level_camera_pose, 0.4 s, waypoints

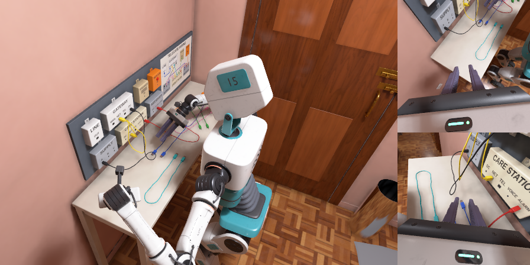R -145 1016 1106, -62 61 -49, -62 1 78, 31. L -231 884 619, -15 81 57, 97 0 25, 31. Base. Camera 1117, 4 66 75, 100 -6 0
R464754527438561451438501578031 L442721405485581557597500525031 B500500500

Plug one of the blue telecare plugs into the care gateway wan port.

R456768522438562451439500579040
